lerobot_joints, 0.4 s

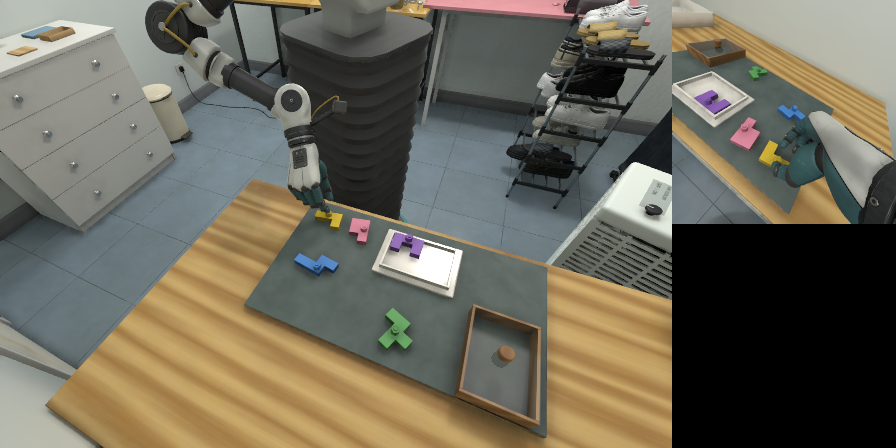R joints -55 45 127 -20 -50 113, 242 -369 68, 28 21 -94, 60 -80 1, 13, tips 16 28 124, 15 67 125, 6 44 75, -10 40 66, -21 39 60. Torso joints 419. Base. Camera 632 -685 569, -49 43 -76, 69 73 -4
{"j1.pos": -54.7, "j2.pos": 45.0, "j3.pos": 127.2, "j4.pos": -20.1, "j5.pos": -49.8, "j6.pos": 113.5, "grip.pos": 13, "thumb_x.pos": 15.6, "thumb_y.pos": 27.7, "thumb_z.pos": 124.2, "index_x.pos": 15.4, "index_y.pos": 66.8, "index_z.pos": 125.5, "middle_x.pos": 6.4, "middle_y.pos": 43.7, "middle_z.pos": 74.5, "ring_x.pos": -9.8, "ring_y.pos": 40.0, "ring_z.pos": 66.0, "little_x.pos": -21.4, "little_y.pos": 38.6, "little_z.pos": 59.8, "t1.pos": 419.0, "forward.pos": 0.0, "left.pos": 0.0, "turn_left.pos": 0.0}

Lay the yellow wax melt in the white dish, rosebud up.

{"j1.pos": -54.9, "j2.pos": 44.8, "j3.pos": 127.6, "j4.pos": -20.0, "j5.pos": -51.0, "j6.pos": 113.7, "grip.pos": 13, "thumb_x.pos": 15.7, "thumb_y.pos": 27.5, "thumb_z.pos": 124.3, "index_x.pos": 15.3, "index_y.pos": 66.5, "index_z.pos": 125.4, "middle_x.pos": 6.5, "middle_y.pos": 43.0, "middle_z.pos": 74.0, "ring_x.pos": -9.9, "ring_y.pos": 40.0, "ring_z.pos": 65.4, "little_x.pos": -21.2, "little_y.pos": 38.6, "little_z.pos": 59.9, "t1.pos": 419.0, "forward.pos": 0.0, "left.pos": 0.0, "turn_left.pos": 0.0}
